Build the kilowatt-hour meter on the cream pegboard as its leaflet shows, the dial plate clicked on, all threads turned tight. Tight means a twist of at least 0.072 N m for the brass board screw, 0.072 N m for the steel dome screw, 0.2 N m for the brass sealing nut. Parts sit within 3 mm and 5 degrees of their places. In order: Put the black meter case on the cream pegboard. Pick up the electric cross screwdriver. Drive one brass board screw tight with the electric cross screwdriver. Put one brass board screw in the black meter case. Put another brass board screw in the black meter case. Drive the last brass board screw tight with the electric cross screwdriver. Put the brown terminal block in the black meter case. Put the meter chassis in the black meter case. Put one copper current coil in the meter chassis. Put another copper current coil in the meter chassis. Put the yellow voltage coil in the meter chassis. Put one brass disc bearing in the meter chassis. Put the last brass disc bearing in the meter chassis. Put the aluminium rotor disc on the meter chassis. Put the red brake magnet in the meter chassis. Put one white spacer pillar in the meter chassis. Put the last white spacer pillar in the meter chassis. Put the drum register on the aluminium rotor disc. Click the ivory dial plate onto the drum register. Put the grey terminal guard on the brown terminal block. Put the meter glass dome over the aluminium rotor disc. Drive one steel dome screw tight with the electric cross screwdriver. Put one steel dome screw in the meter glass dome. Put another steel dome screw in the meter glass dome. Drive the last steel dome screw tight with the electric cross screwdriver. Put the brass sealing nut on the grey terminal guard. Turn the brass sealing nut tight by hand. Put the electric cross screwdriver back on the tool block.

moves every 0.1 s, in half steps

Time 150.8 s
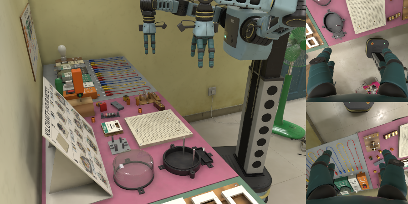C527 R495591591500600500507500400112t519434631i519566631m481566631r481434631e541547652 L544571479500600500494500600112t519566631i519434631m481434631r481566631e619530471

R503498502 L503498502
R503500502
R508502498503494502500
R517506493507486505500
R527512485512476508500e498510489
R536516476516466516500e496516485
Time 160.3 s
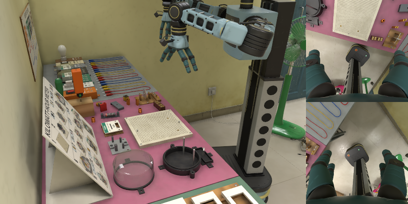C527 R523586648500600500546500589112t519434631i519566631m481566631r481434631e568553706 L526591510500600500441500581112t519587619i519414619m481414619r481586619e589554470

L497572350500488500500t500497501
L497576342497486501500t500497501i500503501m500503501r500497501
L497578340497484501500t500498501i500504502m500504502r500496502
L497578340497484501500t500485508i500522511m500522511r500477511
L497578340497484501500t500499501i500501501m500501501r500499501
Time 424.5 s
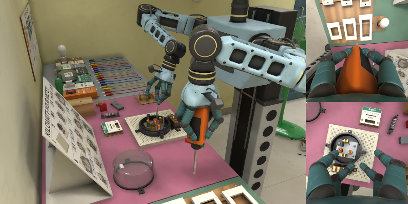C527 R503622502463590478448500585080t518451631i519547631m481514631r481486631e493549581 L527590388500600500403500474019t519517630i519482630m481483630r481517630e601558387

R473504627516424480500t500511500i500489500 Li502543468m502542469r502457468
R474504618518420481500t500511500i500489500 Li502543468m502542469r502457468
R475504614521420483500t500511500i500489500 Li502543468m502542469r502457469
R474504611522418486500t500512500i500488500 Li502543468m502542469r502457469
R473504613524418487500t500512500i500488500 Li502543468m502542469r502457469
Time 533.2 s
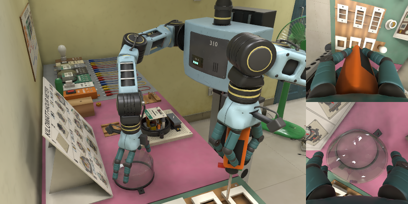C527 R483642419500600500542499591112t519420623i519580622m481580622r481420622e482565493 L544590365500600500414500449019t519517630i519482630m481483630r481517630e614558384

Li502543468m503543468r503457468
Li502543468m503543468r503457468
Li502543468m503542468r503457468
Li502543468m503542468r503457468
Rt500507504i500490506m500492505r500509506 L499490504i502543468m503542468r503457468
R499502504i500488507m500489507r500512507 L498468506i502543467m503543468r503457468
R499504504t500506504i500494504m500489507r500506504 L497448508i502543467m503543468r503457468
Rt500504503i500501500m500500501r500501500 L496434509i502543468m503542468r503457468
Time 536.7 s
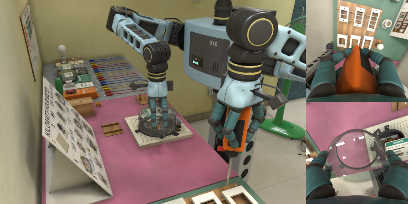C527 R503612449501600501492499600112t519429627i519572627m481572627r481428627e468543516 L543579366500600500414500450019t519517630i519482630m481483630r481517630e610555383

Li502543468m503542468r503457468 B495503477
Li502543468m503542468r503457468 B492506462
Li502543467m503542468r503457468 B490508448
Li502543467m503542468r503457468 B488509437
Li502543468m503542469r503457468 B487510429
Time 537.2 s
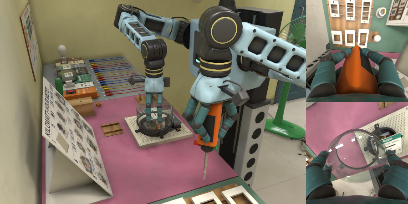C527 R501612460501600501506499600112t519429627i519572627m481572627r481428627e475543531 L528579372500600500407500463019t519517630i519482630m481483630r481517630e597555379

Li502543468m503542468r503457468 B486511424
Li502543468m503543468r503457468 B486511422
Li502543468m503543468r503457468 B486511424
Li502543468m503542468r503457468 B487510429
Li502543468m503542468r503457468 B488509437
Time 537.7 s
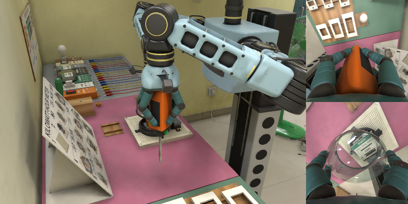C527 R500612480501600500532499595112t519429627i519572627m481572627r481428627e494543555 L502579388500600500401500488019t519517630i519482630m481483630r481517630e571555377

Li502543468m503542468r503457468 B490507448
Li502543468m503542469r503457468 B493506462
Li502543468m503542469r503457468 B496504476
Li502543467m503543468r503457468
Li502543468m503543468r503457468
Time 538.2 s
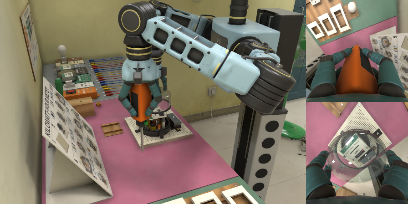C527 R501612489501600500544499590112t519429627i519572627m481572627r481428627e505543565 L492579398500600500400500501019t519517630i519482630m481483630r481517630e559555378

Li502543468m503542468r503457468
Li502543468m503542468r503457468
Li502543468m503542468r503457468
Li502543467m503542468r503457468
Li502543467m503542468r503457468
Li502543468m503542469r503457468
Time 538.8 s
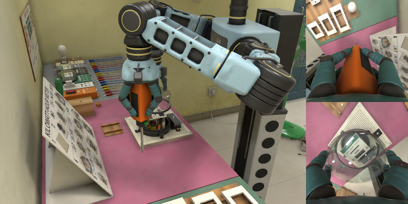C527 R501612489501600500543499590112t519429627i519572627m481572627r481428627e504543565 L492579398500600500400500500019t519517630i519482630m481483630r481517630e559555378

Li502543468m503542469r503457468
Li502543468m503543468r503457468
Li502543468m503543468r503457468
Ri501453507m501458507r501547507 Li502543468m503542468r503457468
Li502543468m503542468r503457468
Li502543467m503542468r503457468
R504504498500498500500 Li502543467m503542468r503457468
R503514492500496500500 Li502543468m503542469r503457468
R504524491 Li502543468m503542469r503457468
R503528492500496500500 Li502543468m503543468r503457468
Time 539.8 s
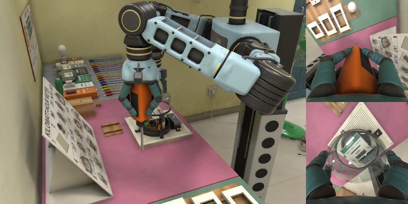C527 R501615488501600501542499591112t519429627i519572627m481572627r481428627e504544563 L492579398500600500400500500019t519517630i519482630m481483630r481517630e559555378

R502522497 Li502543468m503543468r503457468
R503512499 Li502543468m503542468r503457468
R503504502 Li502543468m503542468r503457468
Li502543467m503542468r503457468
R503498502499500502500 Li502543467m503542468r503457468
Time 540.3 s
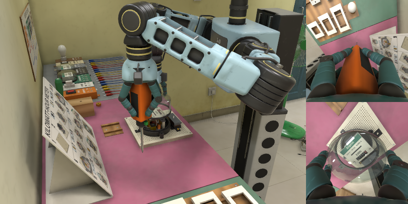C527 R501617488501600501541499591112t519429627i519572627m481572627r481428627e504545562 L492579398500600500400500501019t519517630i519482630m481483630r481517630e559555378

Li502543468m503542469r503457468
Li502543468m503542469r503457468
Li502543468m503543468r503457468
Li502543468m503543468r503457468
R502500501502500501500 Li502543468m503542468r503457468
R502512501 Li502543468m503542468r503457468
R502526501 Li502543468m503542469r503457469
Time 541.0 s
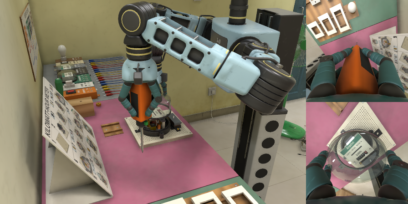C527 R501618487500600501541499591112t519429627i519572627m481572627r481428627e504545562 L492579398500600500400500500019t519517630i519482630m481483630r481517630e559555378

R502538501 Li502543467m503542468r503457468
R503548502 Li502543467m503543468r503457468
R503546502 Li502543468m503543468r503457468
R503542502 Li502543468m503542468r503457468
R502532504i501453507m501458508r501548507 Li502543468m503542468r503457468
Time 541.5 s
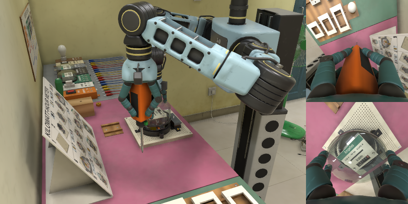C527 R501627487500600501541499591112t519429627i519572627m481572627r481428627e503549560 L492579398500600500400500500019t519517630i519482630m481483630r481517630e559555378

R502520504 Li502543468m503542468r503457468
R503512502 Li502543467m503542468r503457468
Li502543467m503542468r503457468
Li502543468m503542469r503457468
Li503543468m503542469r503457468
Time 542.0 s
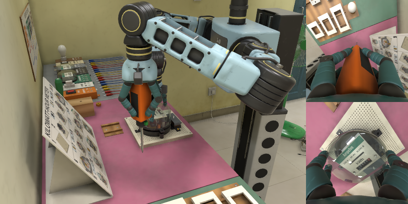C527 R501630487500600501541499591112t519429627i519572627m481572627r481428627e502551560 L492579398500600500400500500019t519517630i519482630m481483630r481517630e559555378

Li503543468m503543468r503457468
Li503543468m503543468r503457468
Li503543468m503542468r503457468
R501498503498500499500 Li503543468m503542468r503457468
R501498506 Li503543468m503542469r503457469
R501500506t499524507i501452507m501458508r501548507 Li503543467m503542468r503457468
R501502506498500499500i501452507m501458508r501548507 Li503543467m503543468r503457468
R501504503i501452507m501458508r501548507 Li503543468m503543468r503457468
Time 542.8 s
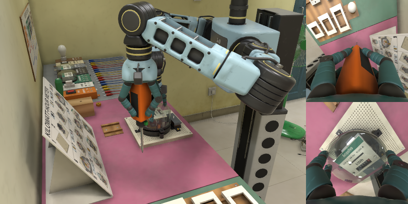C527 R501630488501600500541499591112t519429627i519572627m481572627r481428627e502551560 L492579398500600500400500501019t519517630i519482630m481483630r481517630e559555378

R501506503i501452507m501458508r501548507 Li503543468m503542468r503457468
Ri501452507m501458508r501548507 Li503543468m503542468r503457468
R503504502i501452507m501458508r501548507 Li503543468m503542469r503457469
R503502502i501452507m501458508r501548507 Li503543468m503542469r503457469
R503504502i501452507m501458508r501548507 Li503543467m503543468r503457468
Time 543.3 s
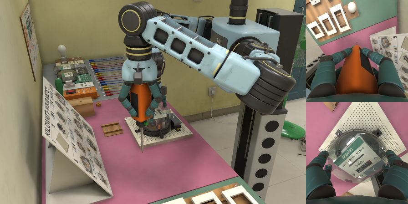C527 R501632488501600500541499591112t519429627i519572627m481572627r481428627e502552560 L492579398500600500400500500019t519517630i519482630m481483630r481517630e559555378

Ri501452507m501458508r501548507 Li503543468m503543468r503457468
Ri501452507m501458508r501548507 Li503543468m503542468r503457468
Ri501452507m501458508r501548507 Li503543468m503542468r503457468
Ri501452507m501458508r501548507 Li503543468m503542468r503457468
Ri501452507m501458508r501548507 Li503543468m503542469r503457468
Ri501452507m501458508r501548507 Li503543468m503542469r503457468
Ri501452507m501458508r501548507 Li503543467m503543468r503457468
Ri501452507m501459508r501548507 Li503543468m503543468r503457468
R503498502500502500500i501452507m501459508r501548507 Li503543468m503542468r503457468
Ri501452507m501459508r501549507 Li503543468m503542468r503457468
Ri501452507m501459508r501549507 Li503543468m503542468r503457468
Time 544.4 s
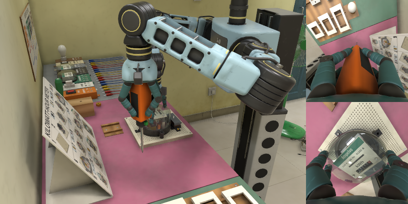C527 R501632488501600500542499591112t519429627i519572627m481572627r481428627e502552560 L492579398500600500400500500019t519517630i519482630m481483630r481517630e559555378

Ri501452507m501459508r501549507 Li503543467m503542468r503457468
Ri501452507m501459508r501549507 Li503543467m503542468r503457468
Ri501452507m501459508r501549507 Li503543468m503542469r503457468
Ri501452507m501459508r501549507 Li503543468m503542469r503457468
Rt499522506i501457507m501463507r501544507 Li503543468m503543468r503457468
Rt499509503i501481506m501484505r501519506 Li503543468m503543468r503457468
Rt500499500i500501500m500501500r500499500 Li503543468m503542468r503457468
R502486501t500498499i500502499m500502499r500498499 Li503543468m503542468r503457468
R502470501 Li503543468m503542469r503457469
R502446501 Li503543467m503542468r503457468
R502430504i500501499r500498499 Li503543467m503543468r503457468
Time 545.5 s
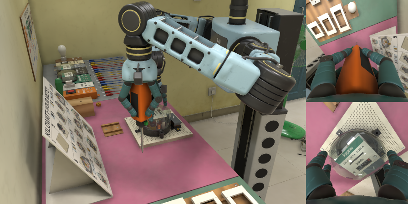C527 R501630487501600500542499591112t519427626i519574626m481574626r481426626e502551561 L492579398500600500400500501019t519517630i519482630m481483630r481517630e559555378

R502426504t500498499i500502498m500502499r500497498 Li503543468m503543468r503457468
R502434504t500497499i500503498r500497498 Li503543468m503542468r503457468
R503454502t500496499m500503499 Li503543468m503542468r503457468
R503474502m500502499 Li503543468m503542468r503457468
R502488501t499499499r500499499 Li503543468m503542469r503457468
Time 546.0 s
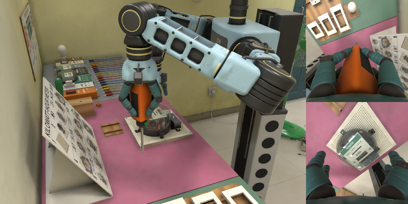C527 R501618488501600500542499591112t519423625i519577624m481577625r481423625e503546563 L492579398500600500400500500019t519517630i519482630m481483630r481517630e559555378

Li503543468m503542469r503457468
Li503543467m503543468r503457468
Rt500499500 Li503543468m503543468r503457468
Li503543468m503542468r503457468
Rt500501501i500500501r500501501 Li503543468m503542468r503457468
Rt500504503i500496503m500496503r500504503 Li503543468m503542469r503457469
Rt500508505i500492505m500492505r500508505 Li503543467m503542468r503457468
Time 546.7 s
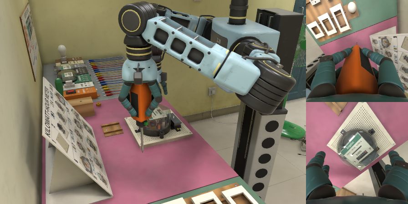C527 R501617487501600500542499591112t518424625i519577625m481577625r481424625e503546562 L492579398500600500400500501019t519517630i519482630m481483630r481517630e559555378

Rt500510506i500490506m500490506r500510506 Li503543467m503543468r503457468
Ri500492505m500492505r500508505 Li503543468m503543468r503457468
Ri500495503m500495503 Li503543468m503542468r503457468
Li503543468m503542468r503457468
Li503543468m503542468r503457468
Rt500503500i500497500m500497500r500503500 Li503543468m503542469r503457468
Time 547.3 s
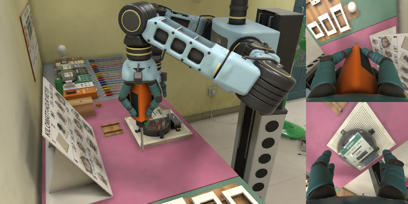C527 R501617487501600500542499591112t518434631i519566631m481566631r481434631e503546562 L492579398500600500400500500019t519517630i519482630m481483630r481517630e559555378

R503490514500504500500t500512500i500487500m500488500r500512500 Li503543468m503542469r503457468
R503480531500510500500t500512500i500488500m500488500r500512500 Li503543467m503543468r503457468
R505480567500520500500t500511500i500489500m500489500r500512500 Li503543468m503543468r503457468
R506492604500532500500t500511500i500489500m500490500r500511500e519484596 Li503543468m503542468r503457468
R507512634500546500500t500511497i500489499m500489499r500511498e529490620 Li503543468m503542468r503457468
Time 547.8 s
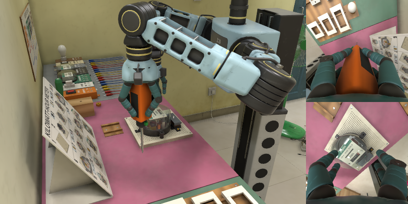C527 R501615498501600500552500585083t518451631i519550632m481551632r481450631e505544570 L492579398500600500400500501019t519517630i519482630m481483630r481517630e559555378

R506528650500556500500t500511492i500489494m500489495r500511493 Li503543468m503542469r503457469
R507538658500564500500t500514485i500489488m500489489r500513487 Li503543468m503542469r503457469
R508544661501572498500t500515484i500484482m500483482r500516483 Li503543467m503543468r503457468
R509548659503576499500t500512487i500486485r500514486 Li503543468m503543468r503457468
R509550659503578499500t500509491i500489488m500489488r500510489 Li503543468m503542468r503457468
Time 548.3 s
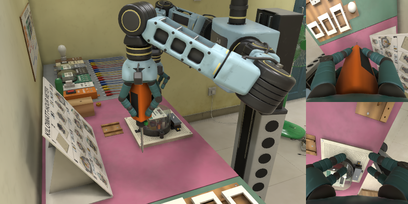C527 R501623527500600499584500554041t518472612i519530614m481530615r481471614e515546598 L492579398500600500400500500019t519517630i519482630m481483630r481517630e559555378

R509552659503578499500t500508495i500491493m500492492r500509493 Li503543468m503542468r503457468
R510554661503578499500t500510498i500492496m500492495r500508496 Li503543468m503542468r503457468
R509556659503576499500t500504499i500490498m500491497r500509498 Li503543467m503542468r503457468
R510560658503572499500t500505500i500494499m500494499r500506499 Li503543468m503542469r503457468
R509562648503564499500i500495500m500495500r500504500 Li503543468m503542469r503457468
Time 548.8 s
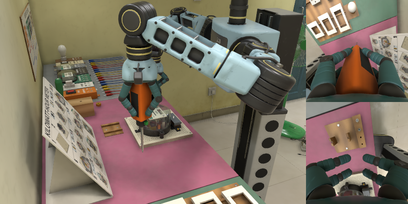C527 R502633558500600498600500507020t518482609i519518609m481519609r481482609e537557621 L492579398500600500400500500019t519517630i519482630m481483630r481517630e559555378

R509564635503554499500t500503499i500497498m500497498r500503498 Li503543468m503543468r503457468
R507562609503540499500t500501500i500499500m500499500r500501500 Li503543468m503543468r503457468
R506556579503528499500m500499500 Li503543468m503542468r503457468
R505544549503518499500m500499501r500500501 Li503543468m503542468r503457468
Li503543467m503542468r503457468
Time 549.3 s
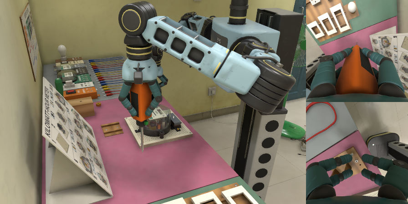C527 R503643575501600499599499484017t518484609i519517609m481517609r481483609e554565627 L492579398500600500400500500019t519517630i519482630m481483630r481517630e559555378

Li503543467m503542468r503457468
Li503543468m503542469r503457468
Li503543468m503542469r503457468
Li503543468m503543468r503457468
Li503543468m503543468r503457468
R502508501 Li503543468m503542468r503457468
R502518501500498500500 Li503543468m503542468r503457468
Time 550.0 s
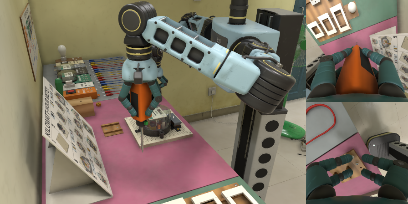C527 R503645576501600500598499482017t518484609i519517609m481516609r481483609e554565627 L492579398500600500400500501019t519517630i519482630m481483630r481517630e559555378

R502526501 Li503543468m503542469r503457469
R503528502 Li503543467m503542468r503457468
R502524501 Li503543467m503543468r503457468
R502520501 Li503543468m503543468r503457468
Li503543468m503542468r503457468
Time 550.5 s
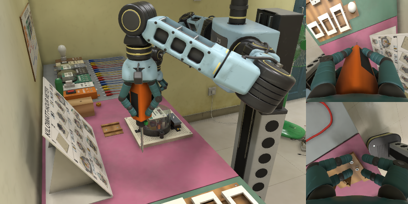C527 R503650576501600500599499483017t518484609i519517609m481516609r481483609e552565627 L492579398500600500400500501019t519517630i519482630m481483630r481517630e559555378

Li503543468m503542468r503457468
Li503543468m503542469r503457469
Li503543468m503542469r503457468
Li503543467m503543468r503457468
Li503543468m503543468r503457468
Rt500502500i500498500m500498500r500502500 Li503543468m503542468r503457468
Rt500505500i500495500m500495500r500505500 Li503543468m503542468r503457468
R503498502 Li503543468m503542468r503457468
Rt500505500i500495500m500495500r500505500 Li503543467m503542468r503457468
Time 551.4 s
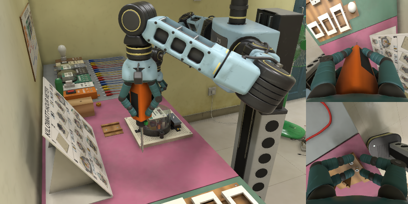C527 R503651576501600500599499483008t518488609i519513609m481512609r481487609e551565627 L492579398500600500400500500019t519517630i519482630m481483630r481517630e559555378

Rt500505500i500495500m500495500r500505500 Li503543467m503542468r503457468
Rt500505500i500495500m500495500r500505500 Li503543468m503542469r503457468
Rt500505500i500495500m500495500r500505500 Li503543468m503542469r503457468
Rt500504500i500495500m500495500r500505500 Li503543468m503543468r503457468
Rt500501499i500498499m500498499r500502499 Li503543468m503543468r503457468
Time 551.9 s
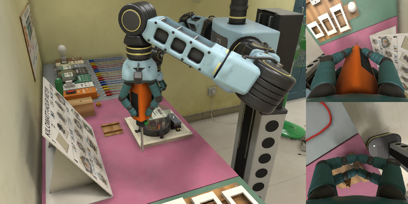C527 R503651576501600500599499483000t518494610i519507610m481507610r481492610e552565627 L492579398500600500400500500019t519517630i519482630m481483630r481517630e559555378

Ri500498498m500498498r500502498 Li503543468m503542468r503457468
Li503543468m503542468r503457468
Rt500501499 Li503543468m503542469r503457469
Li503543467m503542468r503457468
R502498501 Li503543467m503543468r503457468
R502494501 Li503543468m503543468r503457468
R502490501 Li503543468m503542468r503457468
R503486499 Li503543468m503542468r503457468
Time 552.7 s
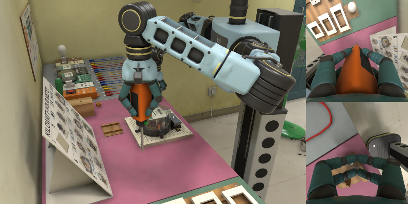C527 R503650576501600500599499483000t518494609i519507609m481507609r481492609e552565627 L492579398500600500400500500019t519517630i519482630m481483630r481517630e559555378

R503484499 Li503543468m503542468r503457468
R502470497499496502500 Li503543468m503542469r503457468
R503452492500490500500 Li503543468m503542469r503457468
R504438466500472500500 Li503543467m503543468r503457468
R505432430500448500500 Li503543468m503543468r503457468
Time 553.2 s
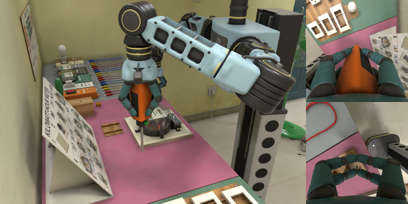C527 R503643575500600500599500488000t518494609i519507609m481507609r481492609e554565627 L492579398500600500400500500019t519517630i519482630m481483630r481517630e559555378

R508438401500428500500e424480476 Li503543468m503542468r503457468
R508448386500414500500 Li503543468m503542468r503457468
R509458385500408500500 Li503543468m503542469r503457469
R509464389500404500500 Li503543468m503542469r503457469
R510468395498404499500 Li503543467m503543468r503457468
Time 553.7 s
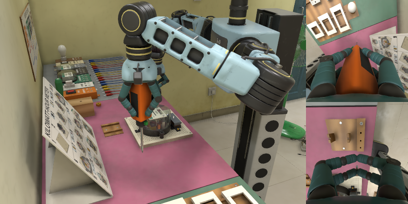C527 R504633554500600501591500541000t518494609i519507609m481507609r481492609e537560621 L492579398500600500400500500019t519517630i519482630m481483630r481517630e559556378

R509472399497404501500 Li503543468m503543468r503457468
R508474404497404501500 Li503543468m503542468r503457468
R506476407497404501500 Li503543468m503542468r503457468
R507478410498404499500 Li503543468m503542468r503457468
R506478411498404499500e433478424 Li503543468m503542469r503457468
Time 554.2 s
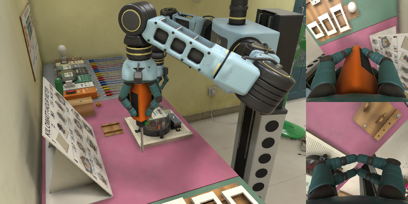C527 R505628535500600501548499588000t518494609i519507609m481507609r481492609e521556608 L492579398500600500400500501019t519517630i519482630m481483630r481517630e559556378

R507480412498404499500 Li503543468m503542469r503457468
R506478414497404501500 Li503543467m503543468r503457468
R508480415497404501500 Li503543468m503543468r503457468
R508478415497404501500 Li503543468m503542468r503457468
R508478415497404501500 Li503543468m503542468r503457468
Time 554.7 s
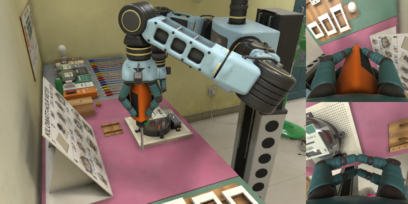C527 R506624518500600501485499599000t518494609i519507609m481507609r481492609e510553593 L492579398500600500400500500019t519517630i519482630m481483630r481517630e559555378

R508478415497404501500 Li503543468m503542468r503457468
R506480414497404501500e470492413 Li503543467m503542468r503457468
R507480412497404501500 Li503543467m503542468r503457468
R508480411499404502500 Li503543468m503542469r503457468
R508480408499404502500 Li503543468m503542469r503457468
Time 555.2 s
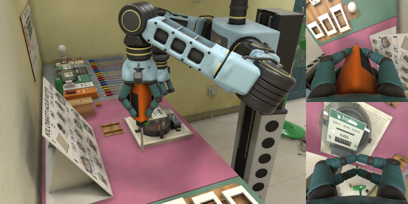C527 R507620501500600500428500570000t518494609i519507609m481507609r481492609e504551576 L492579398500600500400500500019t519517630i519482630m481483630r481517630e559555378

R507482405500404500500 Li503543468m503543468r503457468
R508484401498404499500 Li503543468m503543468r503457468
R508488394498404499500 Li503543468m503542468r503457468
R510492388497404501500 Li503543468m503542468r503457468
R509514382497404501500 Li503543468m503542469r503457469
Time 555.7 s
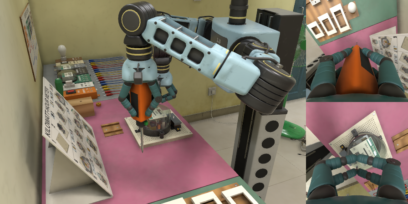C527 R508618481501600501401500512000t518494609i519507609m481507609r481492609e502553556 L492579398500600500400500500019t519517630i519482630m481483630r481517630e559555378

R510542383497406501500 Li503543467m503542468r503457468
R508576408497424501500 Li503543467m503543468r503457468
R505604443497450501500 Li503543468m503543468r503457468
R503610475 Li503543468m503542468r503457468
R502598494496490502500 Li503543468m503542468r503457468
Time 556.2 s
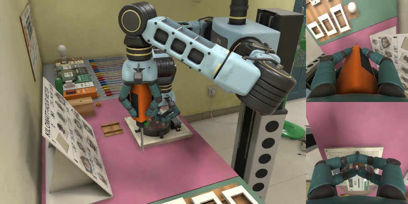C527 R509629464501600501405501468000t518494609i519507609m481507609r481492609e505562539 L492579397500600500400500500019t519517630i519482630m481483630r481517630e559555378

R502568501 Li503543468m503542469r503457469
R502538504 Li503543468m503542469r503457468
Li503543467m503543468r503457468
Li503543468m503543468r503457468
Li503543468m503542468r503457468
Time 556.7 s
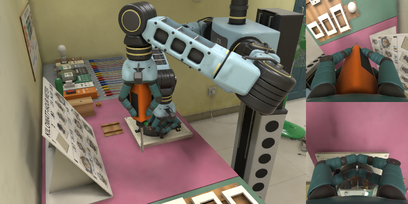C527 R510640464500600500406500465000t518494609i519507609m481507609r481492609e505566538 L492579398500600500400500500019t519517630i519482630m481483630r481517630e559555378

Li503543468m503542468r503457468
Li503543468m503542468r503457468
R502502504 Li503543468m503542469r503457468
R502506504502500501500 Li503543468m503542469r503457468
R503508502 Li503543467m503543468r503457468
R503508502 Li503543468m503543468r503457468
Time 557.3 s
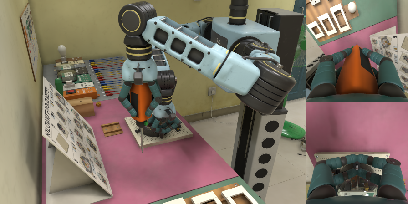C527 R510641464500600501406500465000t518494609i519507609m481507609r481492609e505566538 L492579398500600500400500500019t519517630i519482630m481483630r481517630e559555378

R503508502 Li503543468m503542468r503457468
R503508502 Li503543468m503542468r503457468
R502510504 Li503543468m503542469r503457469
R503510502 Li503543467m503542468r503457468
R502510501 Li503543467m503543468r503457468
